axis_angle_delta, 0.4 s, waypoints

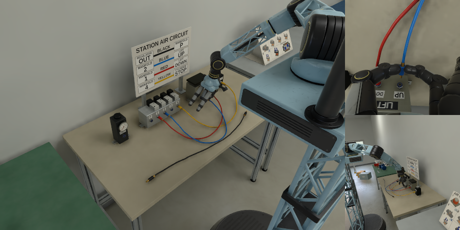R 668 -196 46, 14 4 -99, -11 99 2, 5, tips 0 -16 157, 30 126 155, 0 13 159, -30 127 155. Base. Camera -213 828 1008, 59 -50 -63, -65 -76 0

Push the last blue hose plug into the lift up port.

position: 0.6 0.0 0.0; rotation: -0.04 -0.88 -0.47 0.3; gripper: 0.0; thumb: 0.0 1.7 -1.0; index: 0.0 0.0 0.0; middle: 0.0 -2.6 -1.8; ring: 0.0 0.0 0.0
base: 0.0 0.0 0.0
